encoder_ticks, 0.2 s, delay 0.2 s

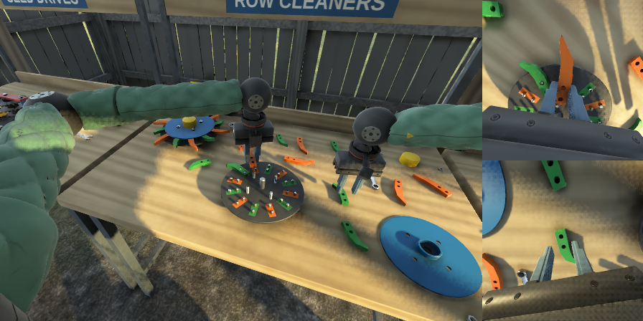R joints 108 41 -115 119 -85 72 63, 663 -126 45, 0 0 -100, -20 98 0, 32. L joints 85 48 -84 119 88 -94 97, 673 166 78, 0 0 -100, 45 -89 0, 19. Torso joints 591. Base. Camera 145 28 511, 74 25 -63, 31 -95 0
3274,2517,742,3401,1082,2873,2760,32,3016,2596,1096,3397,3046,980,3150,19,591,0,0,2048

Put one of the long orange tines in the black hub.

3275,2517,743,3401,1083,2873,2759,32,3012,2584,1094,3386,3041,982,3183,0,590,0,0,2048
